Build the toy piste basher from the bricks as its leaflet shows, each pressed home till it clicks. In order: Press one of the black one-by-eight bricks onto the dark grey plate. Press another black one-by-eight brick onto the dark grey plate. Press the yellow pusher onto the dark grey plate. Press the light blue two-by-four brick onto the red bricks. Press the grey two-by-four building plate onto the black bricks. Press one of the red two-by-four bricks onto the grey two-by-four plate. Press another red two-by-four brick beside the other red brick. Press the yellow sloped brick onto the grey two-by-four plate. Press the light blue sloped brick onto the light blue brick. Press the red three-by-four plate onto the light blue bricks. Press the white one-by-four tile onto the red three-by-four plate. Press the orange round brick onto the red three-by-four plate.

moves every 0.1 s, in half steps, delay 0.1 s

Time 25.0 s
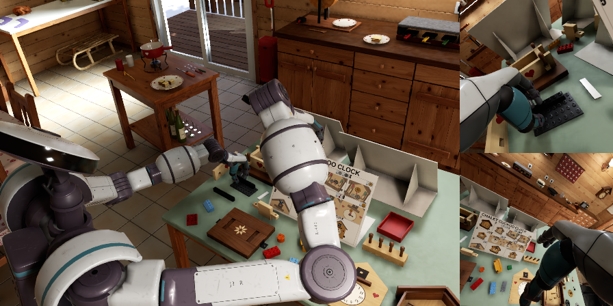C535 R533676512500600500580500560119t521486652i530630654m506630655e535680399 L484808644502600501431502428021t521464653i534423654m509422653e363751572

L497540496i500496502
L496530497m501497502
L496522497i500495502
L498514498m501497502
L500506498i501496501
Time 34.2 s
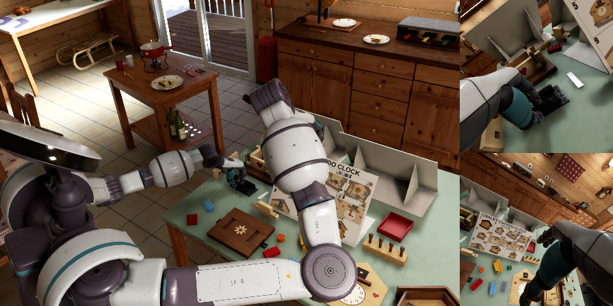C535 R533676512500600500580500560119t521486652i530630654m506630655e535680399 L480810637504600502425504434010t522458653i533427654m509428654e354753572

hold
Lt501480493m499512494
hold
hold
hold
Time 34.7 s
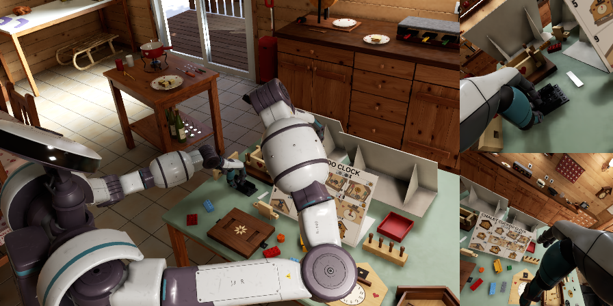C535 R533676512500600500580500560119t521486652i530630654m506630655e535680399 L480811637504600502425504434010t522458653i533427654m509429654e354753572

L500502502
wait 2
L500502500
L500504500
L500506500
L500506500
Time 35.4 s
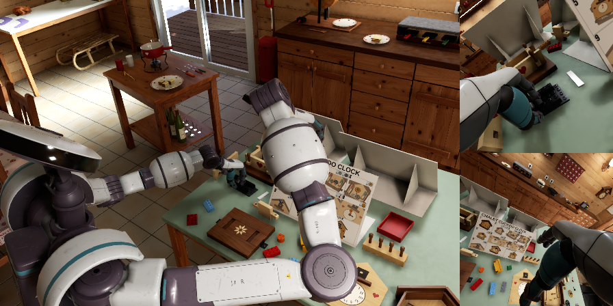C535 R533676512500600500580500560119t521486652i530630654m506630655e535680399 L480812637504600502425504434010t522458653i533427654m509429654e354754571

L500510500
L500514500
L500514500
hold
L500510500
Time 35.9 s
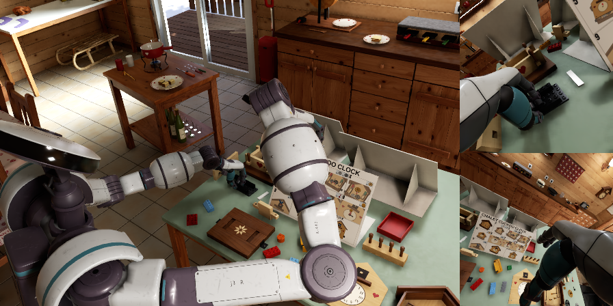C535 R533676512500600500580500560119t521486652i530630654m506630655e535680399 L480812637504600502425505434010t521458653i533427654m509429654e354754571

L500506500
L500504500
hold
hold
hold
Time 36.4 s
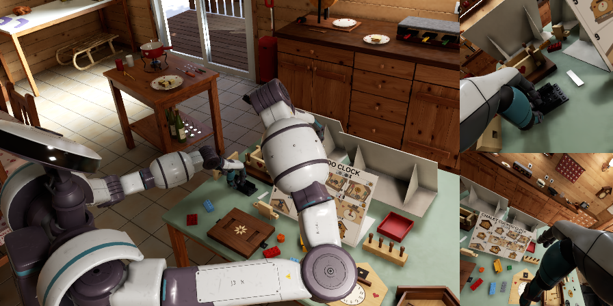C535 R533676512500600500580500560119t521486652i530630654m506630655e535680399 L480812637504600502425504434010t521458653i533427654m509429654e354754571

Lt500485495i500506498m500509496
Lt500495499i500502500m500503499
Lt500501500i500499500m499500500
Lm499499500
Li500499500
Lt500501500i500499500m500499500
Lt500503500i500497500m500497500
Lt500504500i499495500m501495500
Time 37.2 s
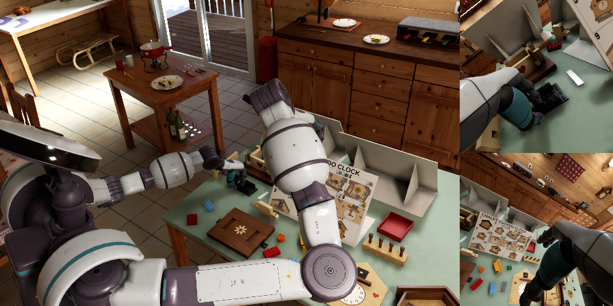C535 R534676512500600500580500560119t521486652i530630654m506630655e535680399 L480813637504600502425504434014t521461653i533425655m508427654e354754571

Li500497500m501495500
Lt500501500m500496500
L500500500
L500486500498500502500t500499500
L500474500m500499500
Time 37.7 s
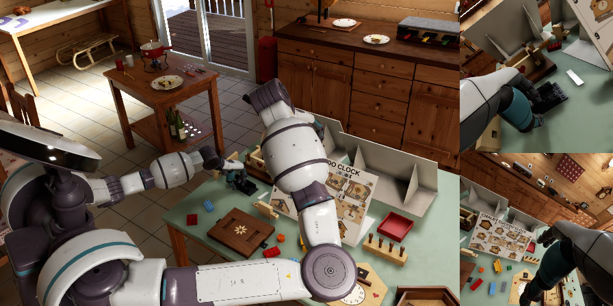C535 R533676512500600500580500560119t521486652i530630654m506630655e535680399 L480813637504600502425504434022t521464653i533421655m509422654e354754571

L494468499498500502500
L483476496497500504500i500499500
L475484493497500504500
L471494494
L479508495498500502500
